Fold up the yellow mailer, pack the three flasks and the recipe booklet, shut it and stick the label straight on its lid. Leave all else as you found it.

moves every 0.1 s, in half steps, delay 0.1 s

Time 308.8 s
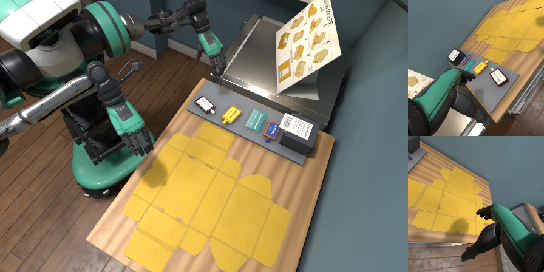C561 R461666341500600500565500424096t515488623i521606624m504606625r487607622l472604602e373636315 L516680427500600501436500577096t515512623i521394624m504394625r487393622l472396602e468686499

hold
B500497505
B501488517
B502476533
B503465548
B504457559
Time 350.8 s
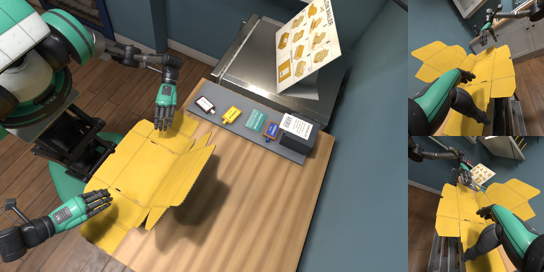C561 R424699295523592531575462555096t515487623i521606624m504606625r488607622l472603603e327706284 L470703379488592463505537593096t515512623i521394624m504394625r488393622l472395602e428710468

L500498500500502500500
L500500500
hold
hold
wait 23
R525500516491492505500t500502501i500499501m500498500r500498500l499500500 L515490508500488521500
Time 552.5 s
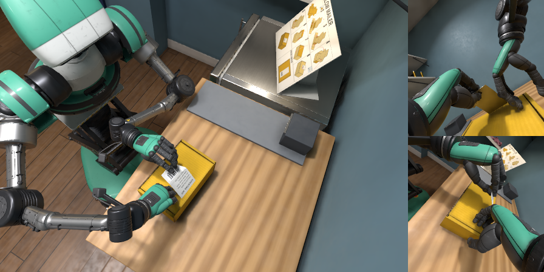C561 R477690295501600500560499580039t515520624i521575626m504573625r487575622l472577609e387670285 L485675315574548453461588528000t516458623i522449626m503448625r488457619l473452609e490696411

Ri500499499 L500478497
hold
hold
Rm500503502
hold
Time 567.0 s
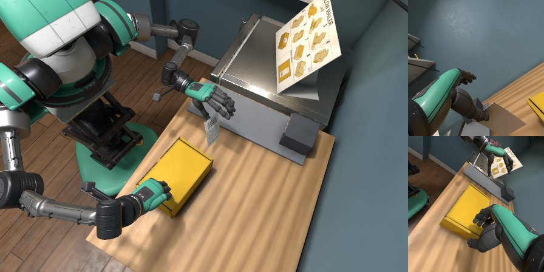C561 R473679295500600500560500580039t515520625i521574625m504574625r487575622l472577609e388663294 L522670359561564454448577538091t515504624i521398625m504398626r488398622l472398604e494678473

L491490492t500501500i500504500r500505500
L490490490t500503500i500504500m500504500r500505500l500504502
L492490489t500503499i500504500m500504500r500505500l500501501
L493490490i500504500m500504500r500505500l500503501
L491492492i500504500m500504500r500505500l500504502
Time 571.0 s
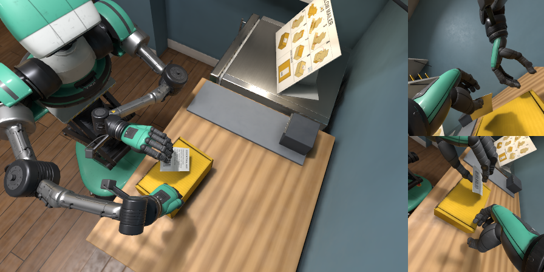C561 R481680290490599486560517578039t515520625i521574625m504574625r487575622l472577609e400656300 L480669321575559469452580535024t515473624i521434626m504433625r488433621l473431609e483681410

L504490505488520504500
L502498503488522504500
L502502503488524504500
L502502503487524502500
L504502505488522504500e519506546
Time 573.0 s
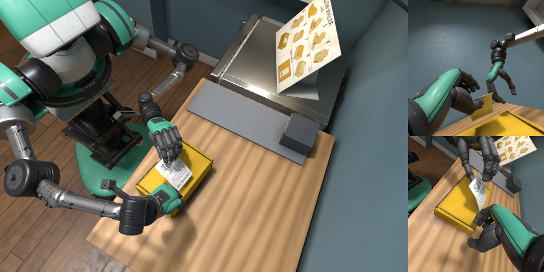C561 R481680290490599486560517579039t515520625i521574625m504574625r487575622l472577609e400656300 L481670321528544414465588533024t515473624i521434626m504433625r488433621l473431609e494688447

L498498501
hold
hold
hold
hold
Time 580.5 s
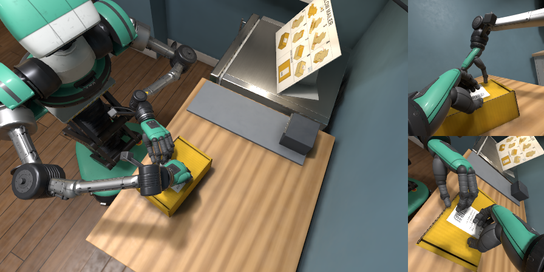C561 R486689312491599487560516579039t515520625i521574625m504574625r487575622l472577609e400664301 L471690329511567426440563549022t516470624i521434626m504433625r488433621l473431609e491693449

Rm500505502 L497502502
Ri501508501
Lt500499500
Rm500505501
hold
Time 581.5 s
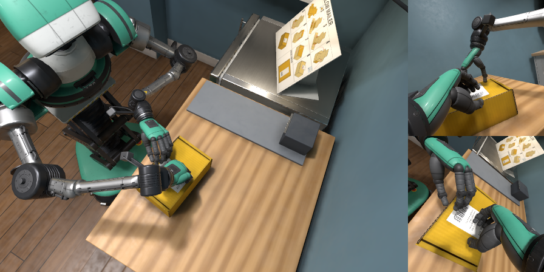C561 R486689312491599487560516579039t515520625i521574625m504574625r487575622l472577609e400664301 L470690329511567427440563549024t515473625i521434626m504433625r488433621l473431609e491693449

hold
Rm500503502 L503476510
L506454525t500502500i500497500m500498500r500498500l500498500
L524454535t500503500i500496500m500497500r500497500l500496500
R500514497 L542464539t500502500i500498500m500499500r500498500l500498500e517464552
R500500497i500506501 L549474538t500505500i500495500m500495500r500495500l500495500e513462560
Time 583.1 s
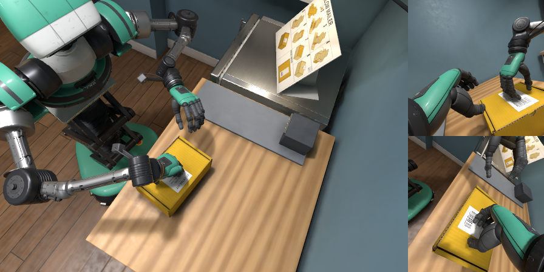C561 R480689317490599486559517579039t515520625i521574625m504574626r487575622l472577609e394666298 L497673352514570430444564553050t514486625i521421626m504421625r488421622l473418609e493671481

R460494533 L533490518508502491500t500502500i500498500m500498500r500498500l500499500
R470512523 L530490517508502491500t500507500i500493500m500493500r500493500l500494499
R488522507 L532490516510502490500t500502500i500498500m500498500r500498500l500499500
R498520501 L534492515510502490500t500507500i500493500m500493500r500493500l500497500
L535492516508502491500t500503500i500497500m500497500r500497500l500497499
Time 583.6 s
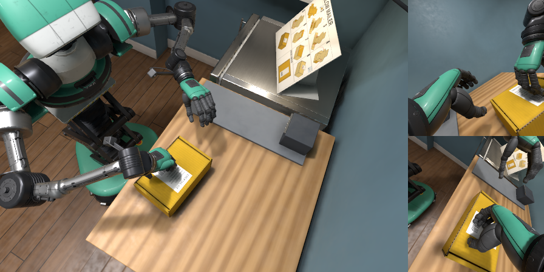C561 R473689321490599486559517579039t515520625i521574625m504574626r487575622l472577609e390668296 L506670356519574435451564559063t515492625i521414626m504414625r488413622l473411609e492666486

L532490516508502491500t500508500i500492500m500492500r500492500l500492497
L532490516510502490500t500504500i500497500m500497500r500497500l500496498
Rm501501500 L532490516510502490500t500508500i500492500m500492500r500492500l499493497
L532492516508502491500t500504500i500496500m500496500r500496500l499495498
L533490518508502491500t500508499i500492499m500491500r500491500l499491496
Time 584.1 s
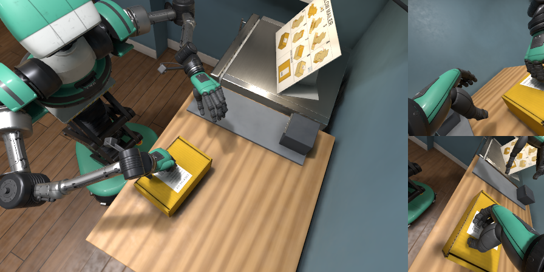C561 R474690321490599486559517579038t515520625i521573625m504573625r487575622l472577609e390668296 L514668361524577441458563565077t515500625i521407626m504407625r488406622l473408608e490662489

L531490514507502490500t500509498i500492499m500490500r500492500
Ri500501500 L519494508505502494500i500492498r500492500l499492496
Li500496499
hold
Ri499502501m499501501
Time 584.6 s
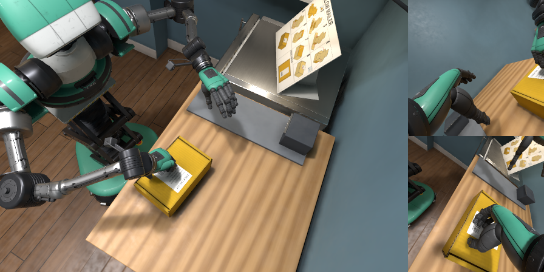C561 R474690321490599487559517579038t515520625i521573625m505573625r487575622l472577609e390668296 L522667364529579445463562570096t515511623i521395624m503394626r487394622l472397603e490661490

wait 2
Ri500502500
L498502501
Ri500503500
Rm500502500
hold
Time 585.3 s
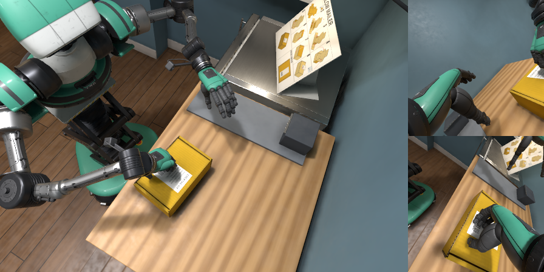C561 R473690321490599487559517579039t515520625i521574625m504574625r487575622l472577609e390668296 L521667364529579445463562570096t515512623i521394624m503394626r487393622l472395602e489661490

Ri501502500
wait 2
R502480499
R499458496t500497500i500505500m500504501r500502500l500502500
R491452482i500502500m500502500e499472496 L500498500
R483462468r500502500l500503500
R479470456t500495500i500503500m500503500r500505500l500505500
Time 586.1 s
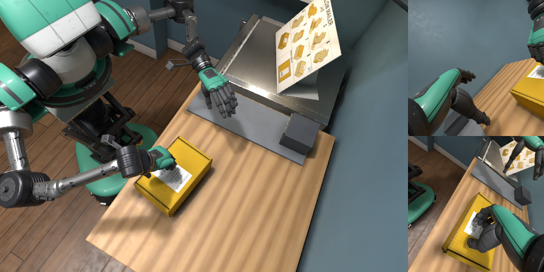C561 R473683320490599486559517579044t515518625i521577625m504577626r487576622l472578609e390665295 L522667364528579445463562570096t515512623i521394624m503394626r487393622l472395602e489661490

R477476452t500497500i500501500m500502500r500503500l500503500
R477478452t500494500i500506500m500506500r500506500l500506500
R478478454500502500500t500498500i500501500m500502500r500502500l500501500
R480480460502504499500t500494500i500506500m500506500r500506500l500506500
R481484464502504499500t500498500i500502500m500501500r500502500l501501500
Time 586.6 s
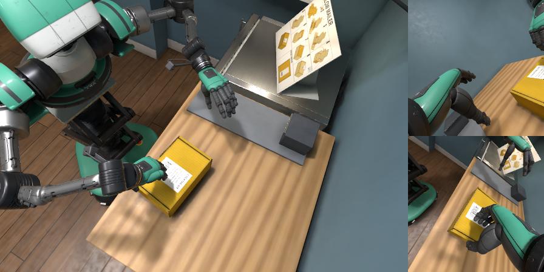C561 R467676307490599487560517578054t515512625i521581625m504582626r487582622l472585609e386662293 L521667364529579445463562570096t515512623i521394624m503394626r487393622l472395602e489661490

R482488466503506498500t500493500i500507500m500507500r500507500l501503500
R483488468503508498500t501498500i500502500m500502500r500502500
R484490472502510496500t501493500i500507500m500507500r500507500l500507498
R486490475504510495500t500497500i500503500m500503500r500503499l500503499
R485492476506510495500t500492500i500508500m500508500r500508499l500507497
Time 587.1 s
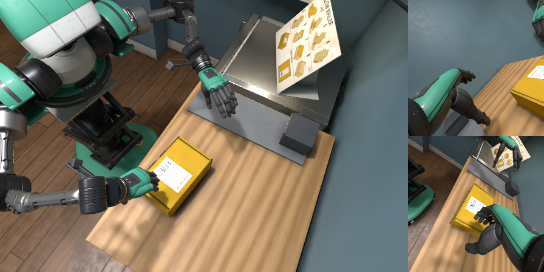C561 R463673298492599490565513575066t515507625i521587626m504587626r487588622l473589609e381661292 L521667364528579445463562570096t515512623i521394624m503394626r487393622l472395602e489661490

R485492476506510495500t500497500i500503500m500503500r500503500l500502499
R486492475504510495500t500492500i499507500m500507500r500507500l499506497e474496495
R486492475504512495500t500496500i499503500m500503500r500503500l499503499
R485492476504512495500t500492500i500508500m500508500r500508500l499507497
R486492478506510495500t500496500i500503500m500504500r500504500l500503499
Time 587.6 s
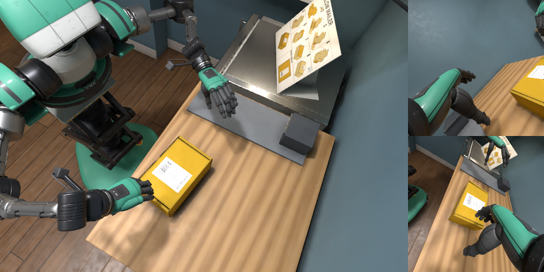C561 R459671291496600495573506568085t515497625i521597626m504596626r487597622l472597606e374661290 L521667364528579445463562570096t515512623i521394624m503394626r487393622l472395602e489661490

R486492478506510495500t500492498i500507498m500508499r500508500l500506497
R486492478504510495500m500506500
R490496487502508496500
R498498497
Rt500499500
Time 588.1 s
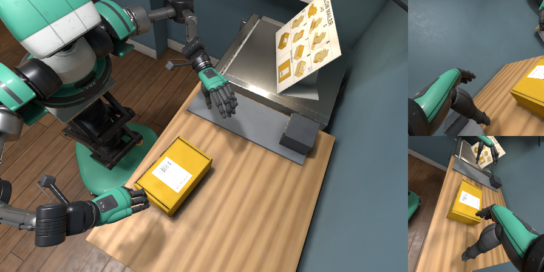C561 R456669286500600500579500561096t515489623i521601626m503606626r487606622l472604603e369661290 L521667364529579445463562570096t515512623i521394624m503394626r487393622l472395602e489661490

hold
hold
hold
hold
hold
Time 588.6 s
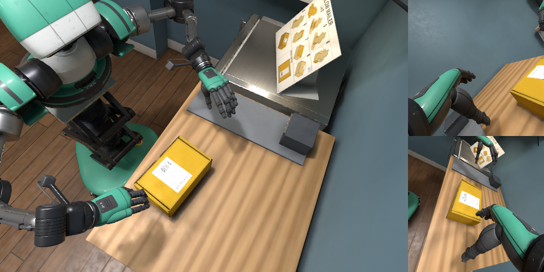C561 R456669286501600500579500561096t515488623i521601626m503606626r487606622l472604603e369661290 L521667364529579445463562570096t515512623i521394624m503394626r487393622l472395602e489661490

hold
hold
hold
hold
hold
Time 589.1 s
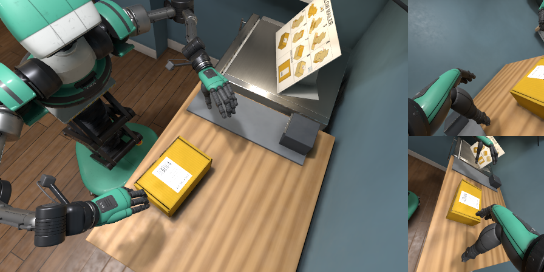C561 R456669286501600500579500561096t515488623i521601626m503606626r487606622l472604603e369661290 L521667364529579445463562570096t515512623i521394624m503394626r487393622l472395602e489661490

hold
hold
hold
hold
hold
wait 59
done
